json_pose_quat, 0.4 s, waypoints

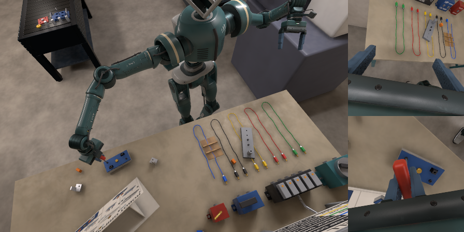R 219 -762 125, 1 0 -100, -57 82 0, 16. L 343 339 321, 58 -45 -68, -42 -88 23, 110. Base. Camera 700 -551 1025, -45 22 -87, 55 83 -7
{"right": {"position": [0.219, -0.762, 0.125], "rotation": [0.003, -0.297, 0.955, 0.000], "gripper": 0.016}, "left": {"position": [0.343, 0.339, 0.321], "rotation": [0.188, 0.902, -0.159, 0.355], "gripper": 0.110}, "base": [0.000, 0.000, 0.000]}

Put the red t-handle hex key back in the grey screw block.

{"right": {"position": [0.220, -0.762, 0.124], "rotation": [0.002, -0.050, 0.999, 0.001], "gripper": 0.000}}
